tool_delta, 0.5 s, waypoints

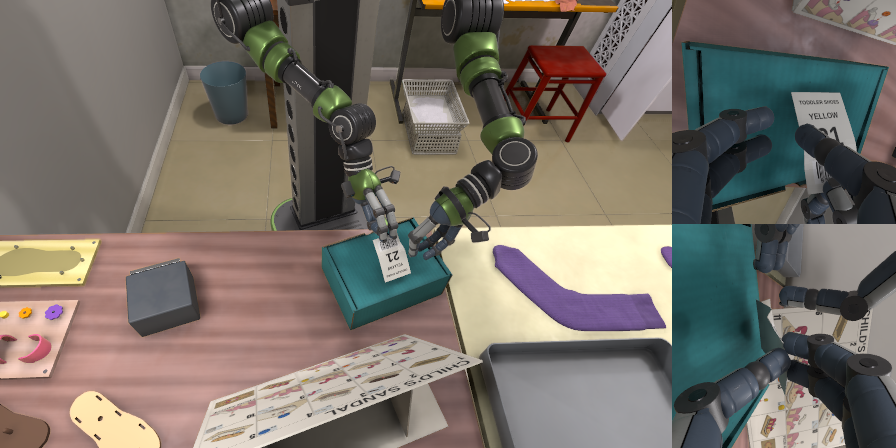R 126 639 465, 38 31 -87, 16 -95 -27, 0, tips 0 -4 143, 12 7 146, -12 6 146. L 196 651 438, -37 90 -21, -82 -43 -38, 16, tips 0 17 145, 12 -16 146, -12 -16 146. Base. Camera 795, 3 79 61, 100 -4 0

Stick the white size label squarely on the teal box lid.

R501472498527501499501t500519490i500475485m500475485 L498530525500500500501t500500500i500500500m500500500 B500500500
